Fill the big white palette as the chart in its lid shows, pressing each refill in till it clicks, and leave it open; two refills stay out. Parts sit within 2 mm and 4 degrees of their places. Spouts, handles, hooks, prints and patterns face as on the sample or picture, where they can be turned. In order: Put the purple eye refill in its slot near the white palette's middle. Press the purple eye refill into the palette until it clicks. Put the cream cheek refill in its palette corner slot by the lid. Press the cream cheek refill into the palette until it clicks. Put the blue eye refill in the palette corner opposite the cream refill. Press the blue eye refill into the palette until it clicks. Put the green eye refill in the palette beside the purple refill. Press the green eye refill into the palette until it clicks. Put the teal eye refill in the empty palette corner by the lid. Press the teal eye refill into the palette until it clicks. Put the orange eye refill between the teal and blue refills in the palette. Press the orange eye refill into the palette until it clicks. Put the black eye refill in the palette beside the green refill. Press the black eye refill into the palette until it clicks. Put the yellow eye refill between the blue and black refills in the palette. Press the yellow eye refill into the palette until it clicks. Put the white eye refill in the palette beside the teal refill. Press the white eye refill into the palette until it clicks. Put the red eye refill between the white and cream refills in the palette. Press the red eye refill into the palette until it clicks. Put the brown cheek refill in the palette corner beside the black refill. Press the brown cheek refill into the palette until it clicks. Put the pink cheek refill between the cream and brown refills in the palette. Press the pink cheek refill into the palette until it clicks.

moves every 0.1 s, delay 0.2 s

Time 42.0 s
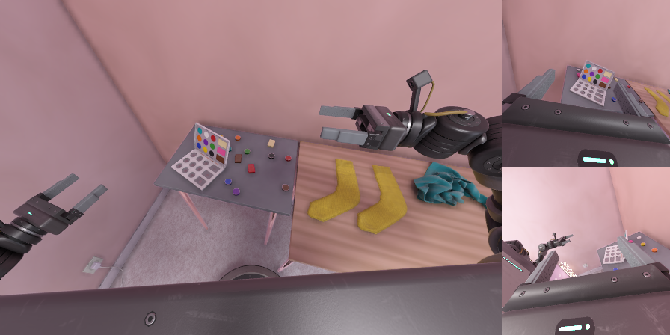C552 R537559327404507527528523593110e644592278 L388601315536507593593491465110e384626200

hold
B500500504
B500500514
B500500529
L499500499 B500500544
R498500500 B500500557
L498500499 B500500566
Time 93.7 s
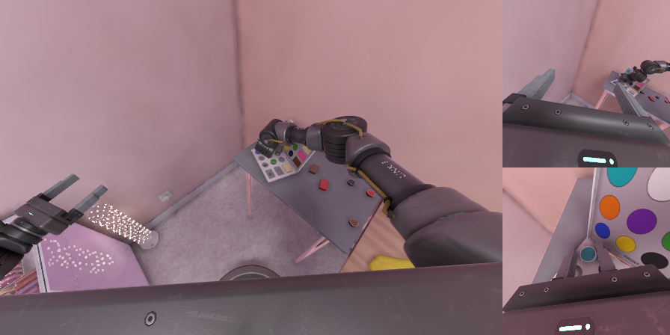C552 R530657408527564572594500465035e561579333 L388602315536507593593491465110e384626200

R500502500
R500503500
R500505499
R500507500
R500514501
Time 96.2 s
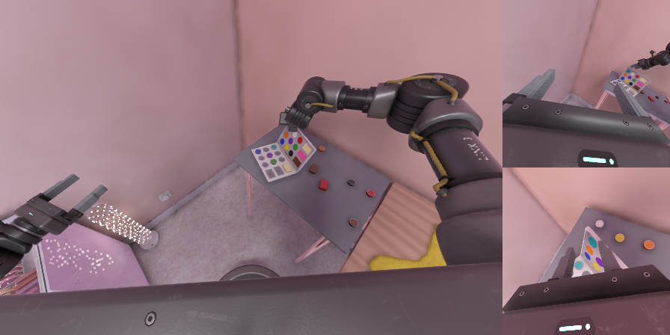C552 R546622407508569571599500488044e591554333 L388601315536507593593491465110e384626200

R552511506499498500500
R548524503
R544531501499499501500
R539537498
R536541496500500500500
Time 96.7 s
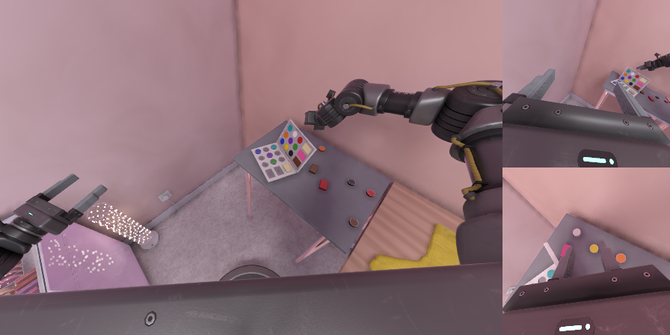C552 R571626410505571570600500493044e612553324 L388601315536507593593491465110e383626200

R532545494500501500500
R529545494499501500500
R522539494e503519495
R516533495e501514497
R510524497e500511498
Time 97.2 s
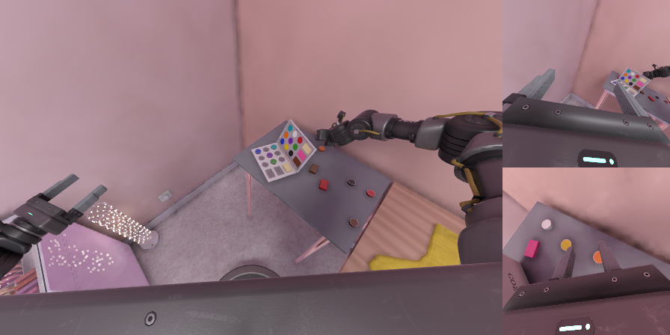C552 R588648408505572569600500492044e620565318 L388601315536507593593491465110e383626200

R506516498
hold
R501502499
hold
hold
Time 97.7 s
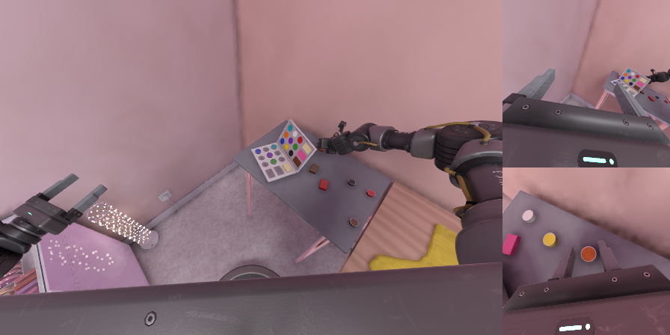C552 R592657407505572569600500492044e620570317 L388601315536507593593491465110e383626200

hold
R500507500
R500513501
R500514500
R500508500
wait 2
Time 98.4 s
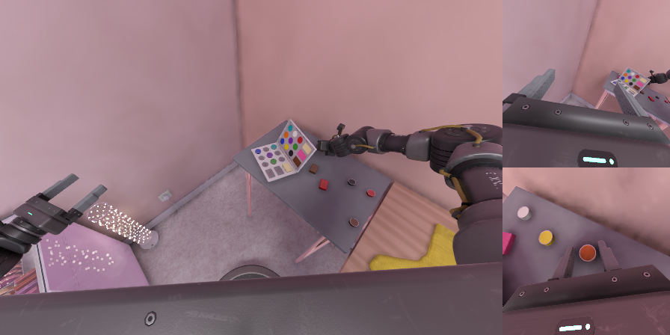C552 R593661407505572569600500492044e619573317 L388601315536507593593491465110e383626200

R500500500500501500476
hold
R500500500500500500500
hold
hold
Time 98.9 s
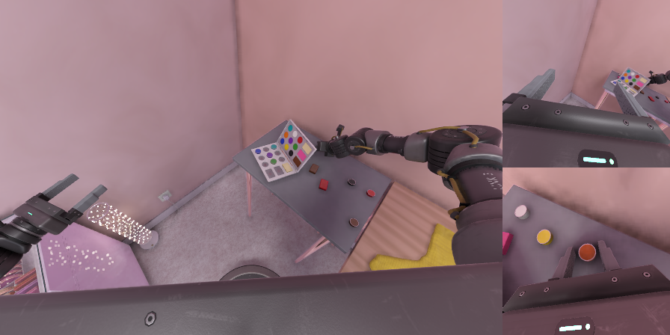C552 R592662407506572569600500491031e619573317 L388601315536507593593491465110e383626200

hold
R500499500
R499494501
R498488502
R494480505
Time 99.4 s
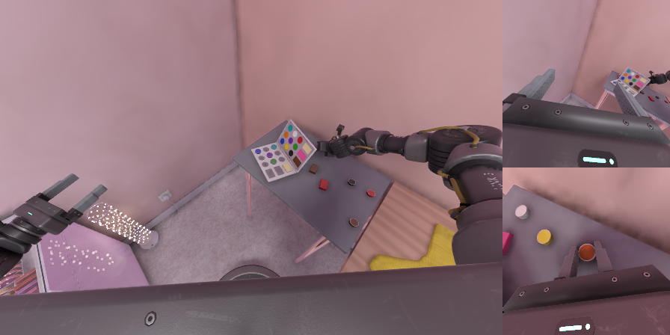C552 R593661407506572569600500492030e619573317 L388601315536507593593491465110e383626200

R490473509500499500500
R481466517
R474463524500498500500
R469462528500498500500
R467465529500498499500
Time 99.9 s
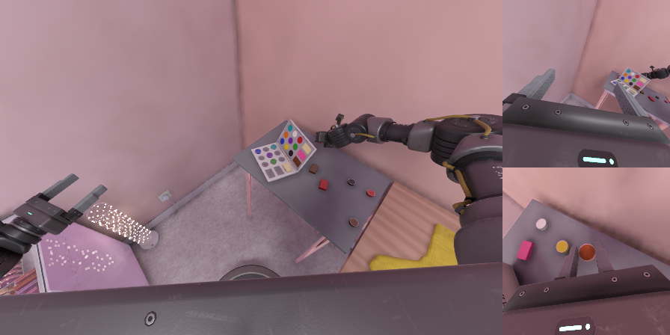C552 R587649412505572569600500493030e618568319 L388601315536507593593491465110e383626200

R463467529500498500500
R461471527500498500500
R458475525500498500500
R455480523500498500500
R450487518e451494515
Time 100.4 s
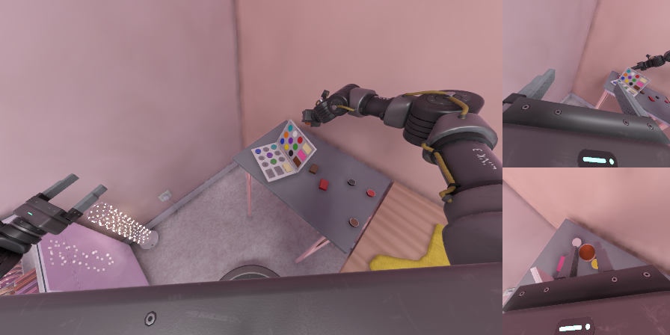C552 R568632427502572569600500497030e602560329 L388601315536507593593491465110e383626200

R447495513500499500500
R445503506
R446511499
R450518490500502500500
R456523482500503500500
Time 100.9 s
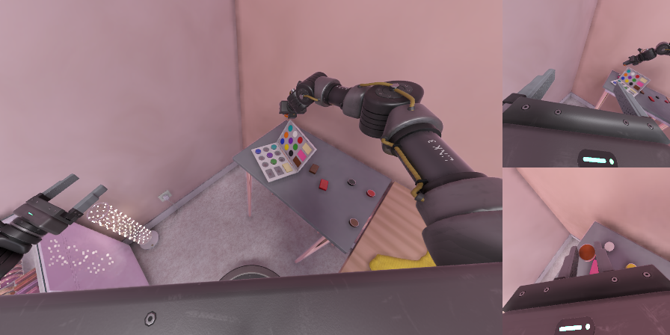C552 R542629433500572569600500499030e577559336 L388601315536507593593491465110e384626200

R463528472500504500500
R471530466500504500500
R480532460500505500500
R487532460500505500500
R492530464500505500500
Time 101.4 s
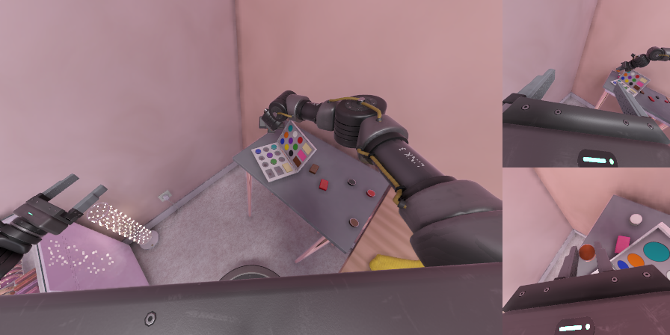C552 R522643419505572569600500492030e564569335 L388601315536507593593491465110e384626200

R496524471500504500500
R498517479500503500500
R500511487500502500500
R500506494
hold
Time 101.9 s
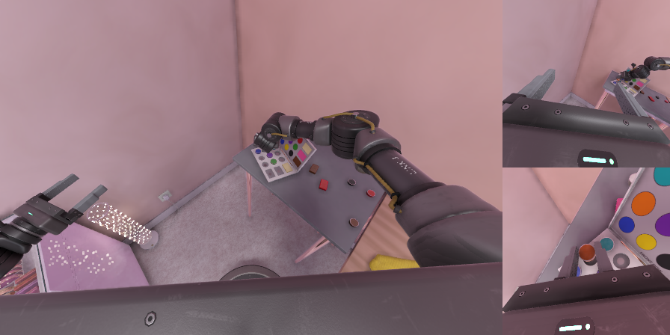C552 R519654406510572569599500486030e565576334 L388601315536507593593491465110e384626200

R500500500
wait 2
R500505500
R500509500
R500510499
R500507500
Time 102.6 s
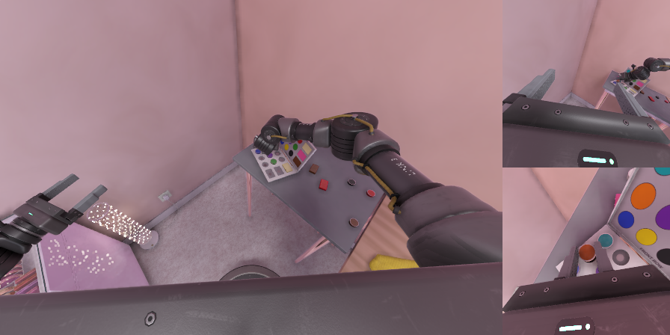C552 R519656405510572569599500485030e565577334 L388601315536507593593491465110e384626200

R500507500
R500507499500500500510
R500505499500500500505
hold
R500501501
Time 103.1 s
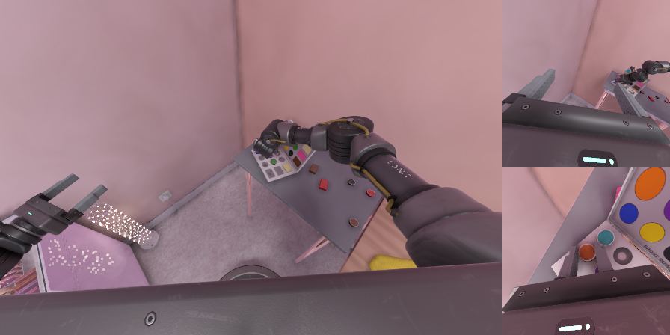C552 R519660405510572569599500485037e564580333 L388601315536507593593491465110e384626200

hold
hold
R500500501
R500495501
R500490501
R500489501e501489503
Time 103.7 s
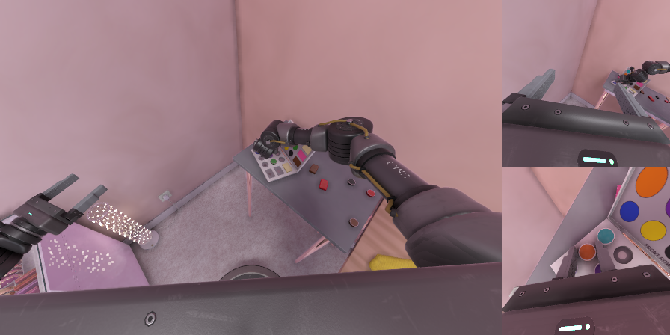C552 R519660404510572569599500485035e564580333 L388601315536507593593491465110e384626200

R501492500500500500483e500492502
hold
R500500500
R500503500
R500503500
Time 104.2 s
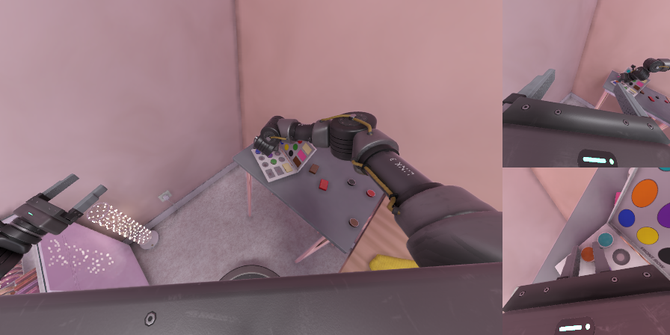C552 R519657405510572569599500485018e564577334 L388601315536507593593491465110e384626200

R500504500
R500507500
R500514501
R501520501
R501521501
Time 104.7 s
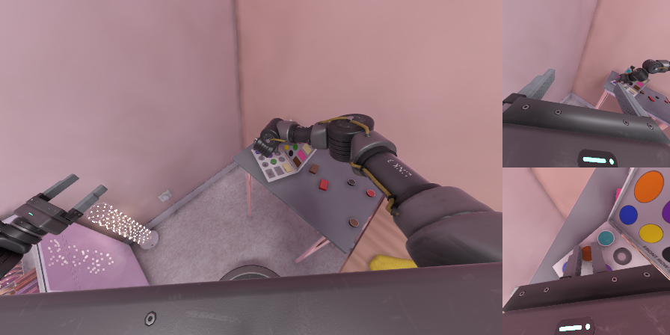C552 R519659405510572569599500485018e563579334 L388601315536507593593491465110e384626200

hold
hold
hold
R501511499
R500502499
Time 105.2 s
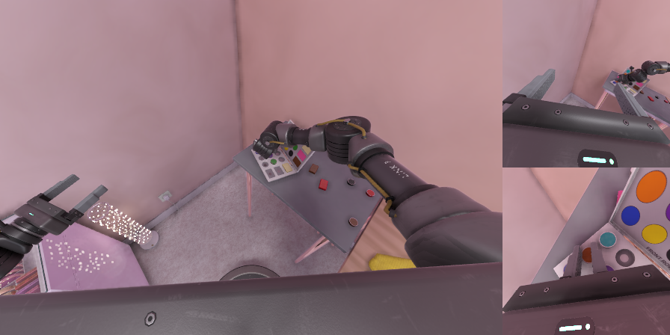C552 R519659407510569571599501485018e563580334 L388601315536507593593491465110e384626201

R501495500
R503489497498499500526
R507483487
R511481476500498500500
R518485465499497500500
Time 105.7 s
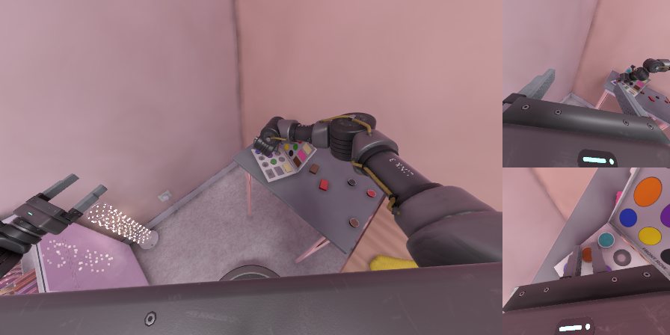C552 R520655403510572569599500486026e566576334 L388601315536507593593491465110e384626200

R523489458499496500500
R526492454499496500500
R527493452499496500500e536495494
R529495452499497500500
R531496454499497500500
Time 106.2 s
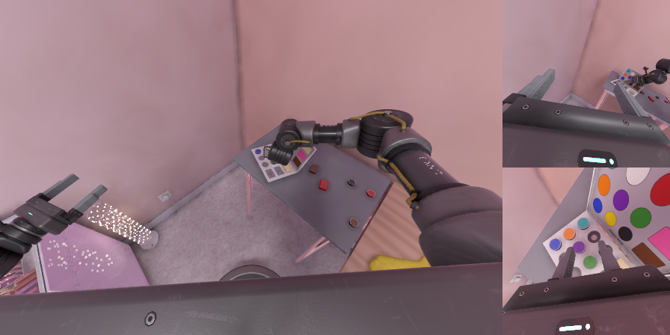C552 R531649382505573569600500493044e586574332 L388601315536507593593491465110e383626200

R535499458498498500500e530495490
R540500462e533493489
R546502469498501500500e541494484
R550506476498503500500
R554508485498504500500
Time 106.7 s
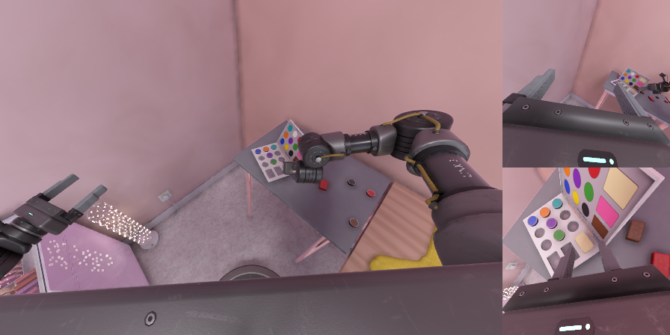C552 R547648363503574568600500496044e599572328 L388601315536507593593491465110e384626200

R555509492499505500500
R556507498500506500500
R555507500501505500500
R555505500502505500500
R556504497503505499500e541495452
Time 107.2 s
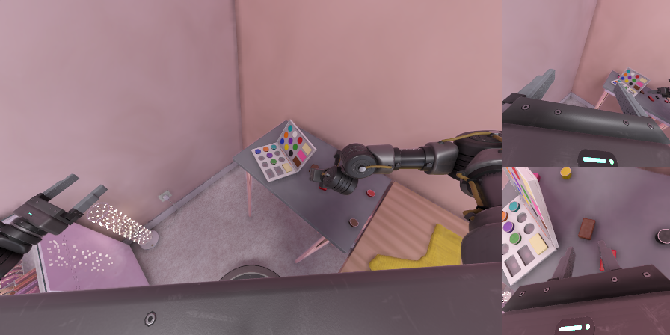C552 R574652358508575566599500487044e626572311 L388601315536507593593491465110e383626200

R556504496504504499500e535494452
R554505495505503499500e531495453
R546504495505503499500
R537505495504502499500
R525505497503501500500
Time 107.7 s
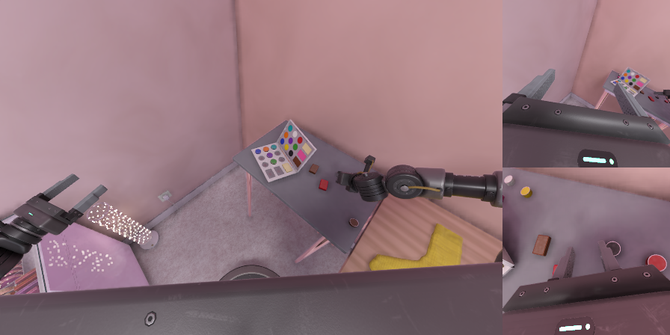C552 R605655356515570570598499479044e648570284 L388601315536507593593491465110e383626200

R516506498502501500500
R507503500
R502501500501500500500
hold
hold
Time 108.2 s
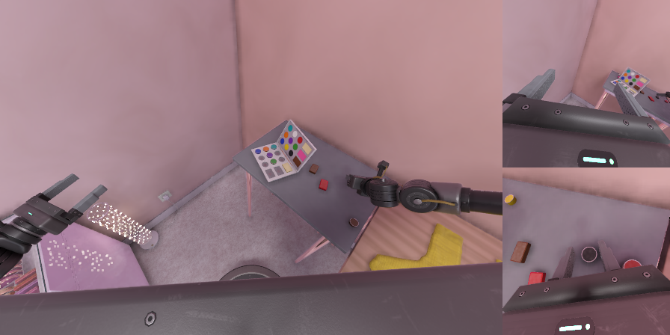C552 R613657355516568571597500478044e651570278 L388601315536507593593491465110e383626200

hold
R500508500
R501514500
R501514500
R500508500
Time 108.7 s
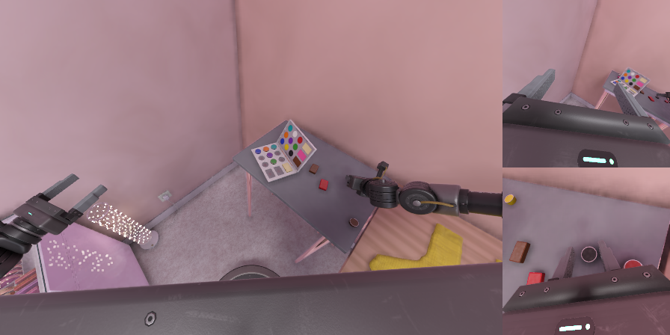C552 R613659355516568572598500478044e651571278 L388601315536507593593491465110e384626200

hold
hold
hold
R500500500500500500476
hold
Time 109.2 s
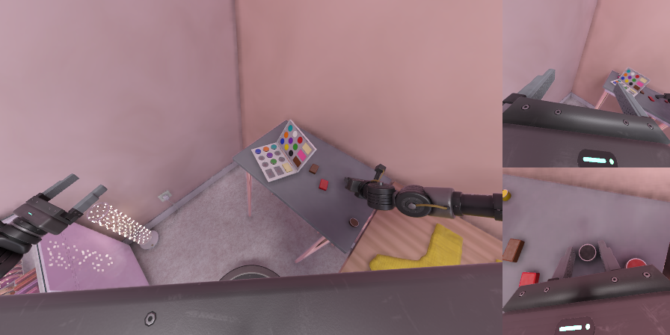C552 R613661355516568572598500478044e650573279 L388601315536507593593491465110e384626200

hold
hold
R500497500
R499491500
R493485500500499500500
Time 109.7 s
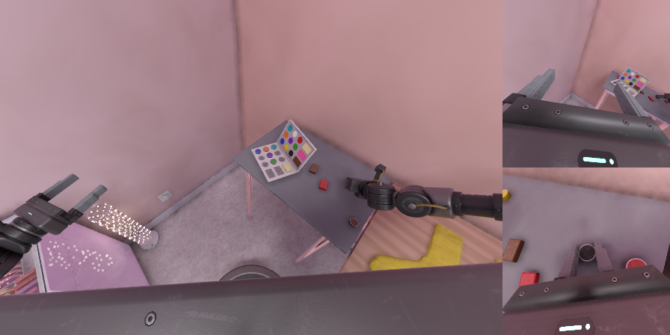C552 R613661355516568572598500478030e650573279 L388601315536507593593491465110e384626200

R483479500499498500500
R469478501499496500500
R454479501498494500500e492495521
R444484501498493501500e483498533
R439488502498492500500e476500543
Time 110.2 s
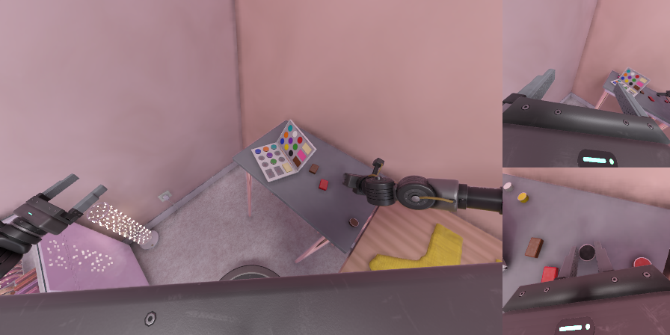C552 R601652355512569572599500483030e649570283 L388601315536507593593491465110e383626200

R438493502498492500500e468503549
R439495503498492500500e460502553
R440500505498493500500e452504556
R440504507498493500500e445506553
R441509510498494500500e440508547
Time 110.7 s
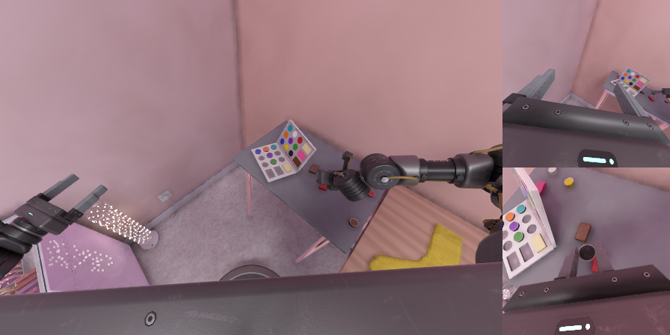C552 R570648357502571571600500497030e631571307 L388601315536507593593491465110e384626200

R442511513499496500500
R444512517
R445510520501502500500
R448507525502505500500
R450504529502508500500
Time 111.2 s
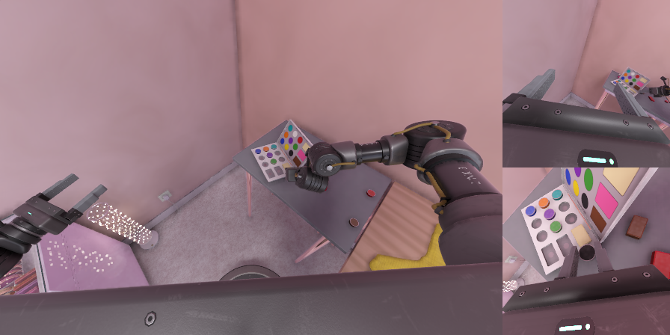C552 R540653364498571570600500502030e600577327 L388601315536507593593491465110e383626200

R455502530503509500500
R463502526503509500500
R474502519503508500500
R484502514502506500500
R491502508
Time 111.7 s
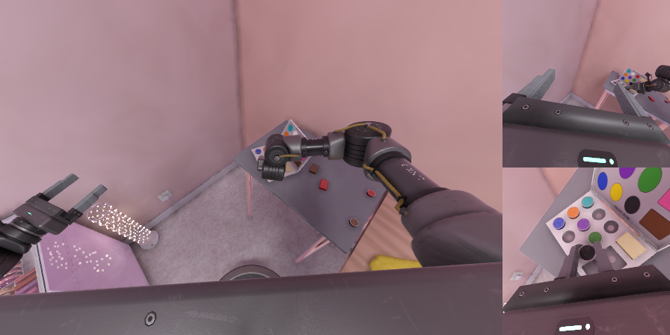C552 R519655377509569572599500488030e571583332 L388601315536507593593491465110e384626200

hold
R500500501
hold
hold
hold
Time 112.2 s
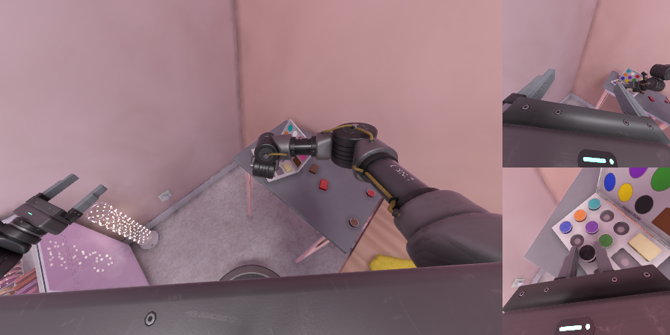C552 R517655380510568573599500486030e567583332 L388601315536507593593491465110e384626200

R501504500
R501509501
R501510501
R501508500e498500499
R500507500
R500506500500500500510
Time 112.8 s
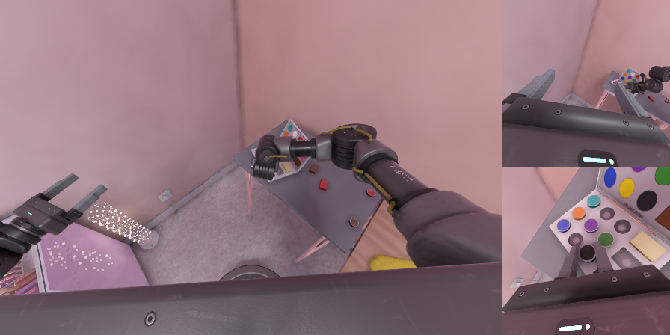C552 R517658380511568573599500485030e567584332 L388601315536507593593491465110e383626200

R500505500500500500505
hold
R500501500
hold
hold
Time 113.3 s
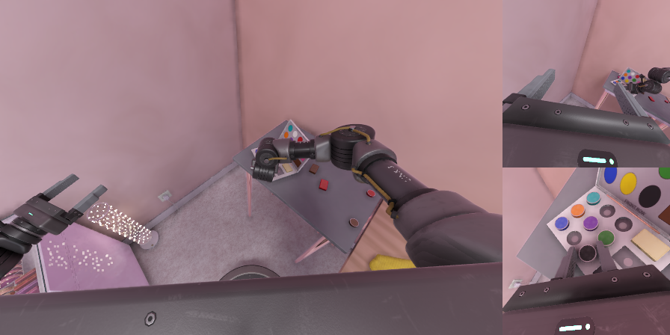C552 R517660380511567573599500485035e567584331 L388601315536507593593491465110e384626200

R500500500
R500495500
R500489500
R500488500
R500492500500500500483
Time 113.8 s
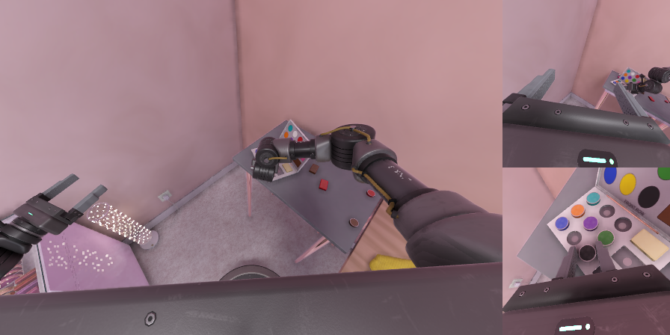C552 R517658380511568573599500486035e567584332 L388601315536507593593491465110e384626200

R500498500
hold
R501502500
R500503500
R500504500
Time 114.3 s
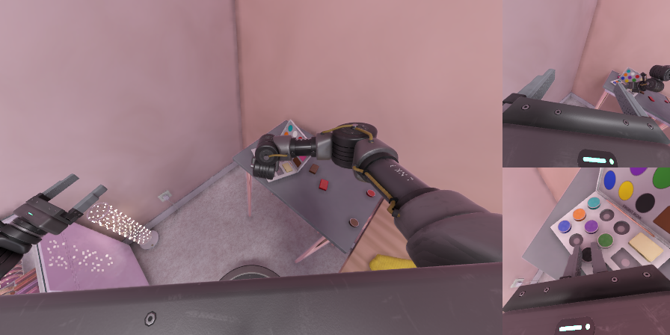C552 R517657380510568573599500486018e568583332 L388601315536507593593491465110e384626200

R500507500
R501514501
R501520502
R501520500
R501520498
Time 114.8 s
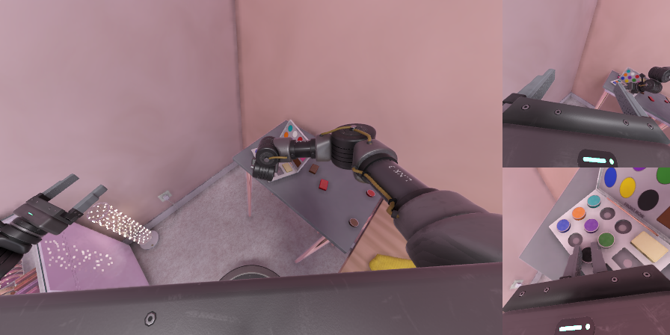C552 R517659382511566574599501485018e567584333 L388601315536507593593491465110e384626201

R502520499
hold
R503518498
R501511499
R500501500
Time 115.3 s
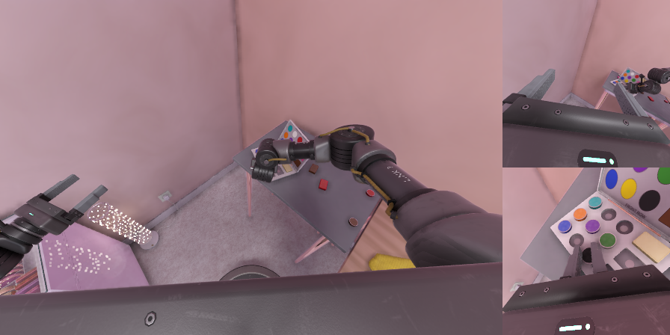C552 R517659382511564576599501485018e567585333 L388601315536507593593491465110e384626201

R500494502
R502487503498499500526
R506476505499497500500
R511468508500495500500
R517461515500492500500
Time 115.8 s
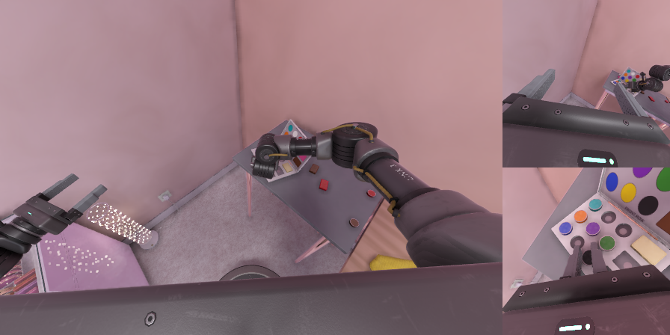C552 R517656381510567573599500487018e568583332 L388601315536507593593491465110e384626200

R522458520500490500500
R526457523500488500500e549459498
R528459523500488500500e550461494
R532462525500487500500
R535466526500487501500
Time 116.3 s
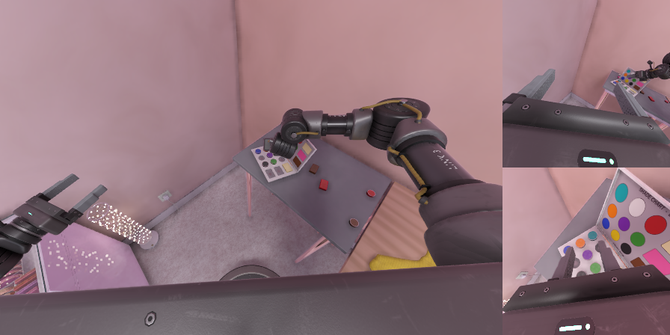C552 R527635390498567574600499503044e585567333 L388601315536507593593491465110e384626200

R540473527500488501500
R543479528500489500500
R545488528499489500500
R546497528499488500500
R545509527499488500500
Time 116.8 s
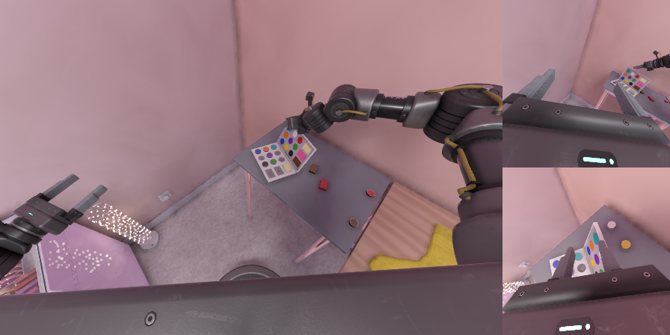C552 R548620406481568571597500526044e613555324 L388601315536507593593491465110e384626200

R542521524498488499500
R535535521498488499500
R526544517498488499500
R516552512498489499500
R510553509499490499500
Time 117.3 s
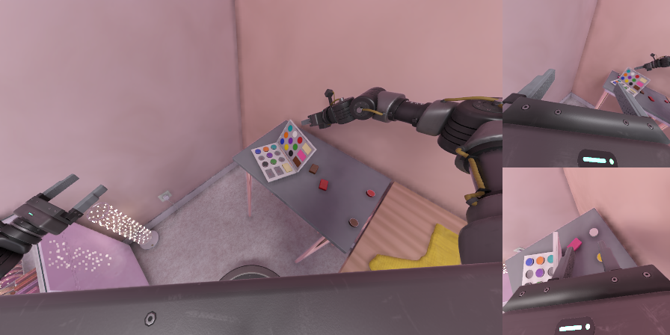C552 R568633418467571563589500546044e616562321 L388601315536507593593491465110e384626200

R506549506499492499500
R504538504499494499500
R502528502
R501518500500498499500
R500509500
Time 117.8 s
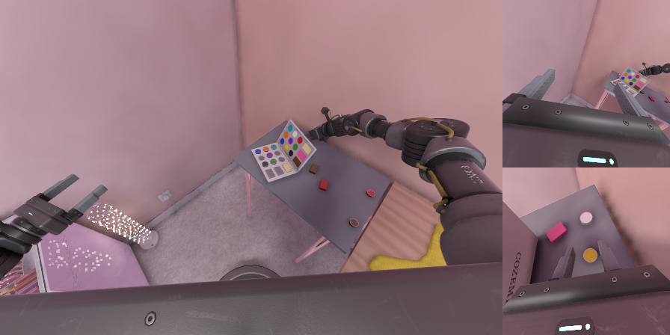C552 R572654421460572557582500557044e607574324 L388601315536507593593491465110e384626200

R500503500500500500500
hold
hold
R500499500
hold
hold
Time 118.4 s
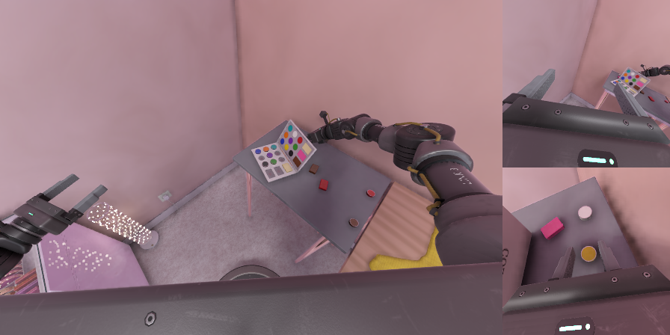C552 R572657421460572556582500558044e604578325 L388601315536507593593491465110e384626200

hold
R500507501
R500514501
R499515500
R500508500
R500503500
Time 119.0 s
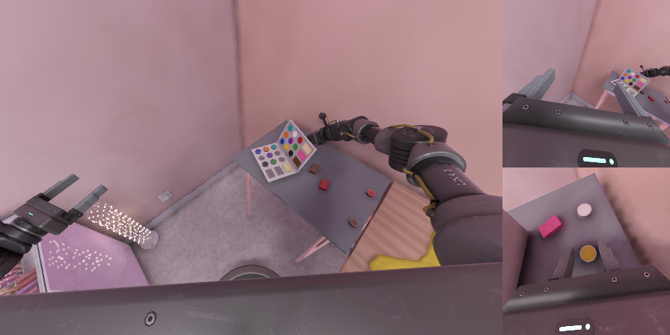C552 R572660421460572556582500558044e602580325 L388601315536507593593491465110e384626200

hold
hold
R500500500500500500476
hold
hold
hold
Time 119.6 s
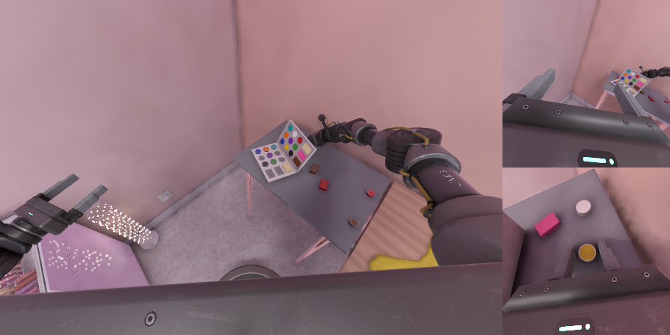C552 R572662421460572556582500558043e601581325 L388601315536507593593491465110e384626200

hold
hold
R500498500
R500494500
R499487499
R497478498500499500500
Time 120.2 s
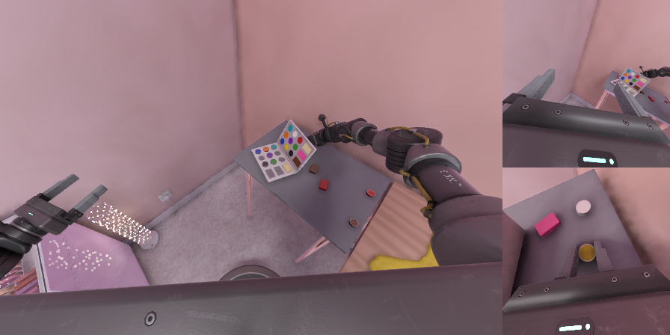C552 R572661421460572556582500558030e602581325 L388601315536507593593491465110e384626200

R496469497
R492458495500497500500e518466499
R488450492500496500500
R484446490500495500500
R481446488499495501500
